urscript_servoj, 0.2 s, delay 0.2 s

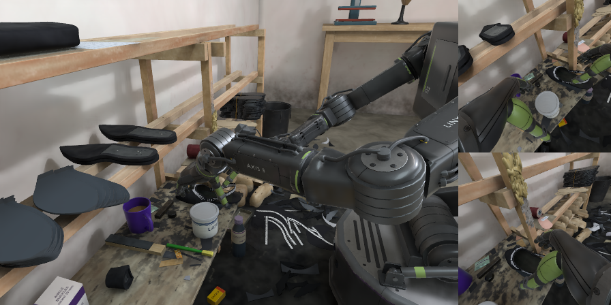R joints 52 -1 -79 62 -6 -82 156, 622 19 408, 68 29 -68, 38 -93 -1, 89, tips 15 -5 125, 21 99 125, 4 98 125, -12 99 122, -28 99 105. L joints 63 41 -69 71 81 -47 6, 612 204 452, -9 -25 -96, -94 35 0, 96, tips 15 12 123, 21 -106 124, 4 -106 125, -13 -107 122, -28 -104 102. Torso joints 17. Camera 366 800 871, 27 -87 -42, -96 -29 -1
servoj([0.9162, -0.0220, -1.3847, 1.0835, -0.0996, -1.4294, 2.7301]) # right
rq_move(19) # right
set_thumb([0.015, -0.005, 0.125]) # right
set_index([0.021, 0.099, 0.125]) # right
set_middle([0.004, 0.098, 0.125]) # right
set_ring([-0.012, 0.099, 0.122]) # right
set_little([-0.028, 0.099, 0.105]) # right
servoj([1.0912, 0.7191, -1.1971, 1.2342, 1.4192, -0.8211, 0.1110]) # left
rq_move(0) # left
set_thumb([0.015, 0.012, 0.123]) # left
set_index([0.021, -0.106, 0.124]) # left
set_middle([0.004, -0.106, 0.125]) # left
set_ring([-0.013, -0.107, 0.122]) # left
set_little([-0.028, -0.104, 0.102]) # left
set_torso([0.017])

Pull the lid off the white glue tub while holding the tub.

servoj([0.9132, 0.0672, -1.4208, 1.2325, -0.1081, -1.2254, 2.6302]) # right
rq_move(0) # right
set_thumb([0.015, -0.010, 0.125]) # right
set_index([0.021, 0.103, 0.125]) # right
set_middle([0.004, 0.103, 0.126]) # right
set_ring([-0.012, 0.103, 0.122]) # right
set_little([-0.028, 0.101, 0.104]) # right
